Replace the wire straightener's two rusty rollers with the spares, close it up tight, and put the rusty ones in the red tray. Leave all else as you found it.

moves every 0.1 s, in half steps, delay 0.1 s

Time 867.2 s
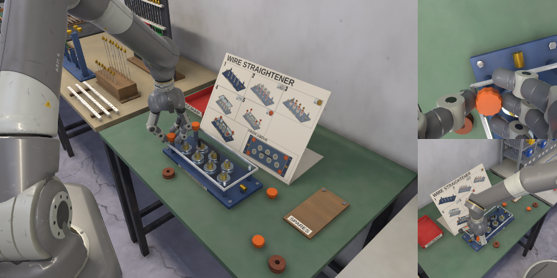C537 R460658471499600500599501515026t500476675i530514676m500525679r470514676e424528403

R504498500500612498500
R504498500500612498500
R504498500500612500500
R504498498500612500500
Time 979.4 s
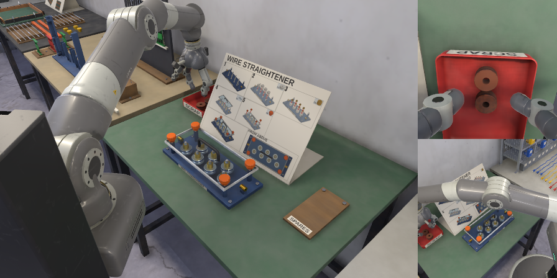C537 R479651544504600504436500577052t500461676i530624657m500537678r470625657e448559450

R428444441494500505500
R417464434494500505500
R423480437
R439488450496500502500
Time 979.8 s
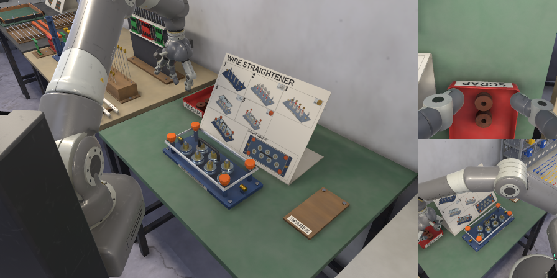C537 R462642531501600502436499576052t500461676i530624657m500537678r470625657e439538440

R461494468
R485498487
hold
hold
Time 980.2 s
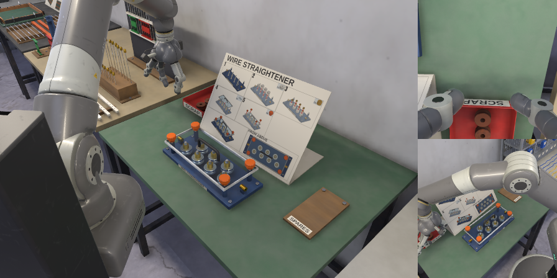C537 R457641527500600501435500576052t500461676i530624657m500537678r470625657e436534437

hold
R500500500
hold
hold
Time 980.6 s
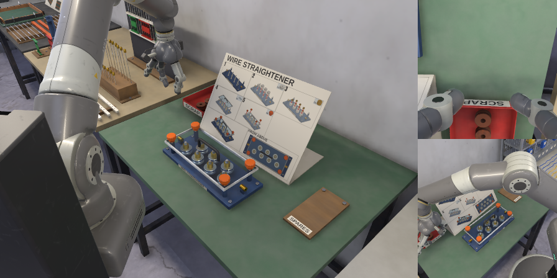C537 R457641526500600500436500576052t500461676i530624657m500537678r470625657e436534437

hold
hold
hold
hold
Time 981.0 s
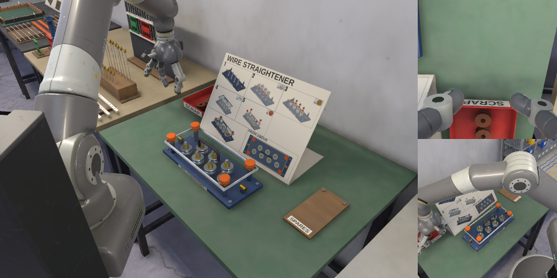C537 R457641526500600500436500576052t500461676i530624657m500537678r470625657e436534437

done
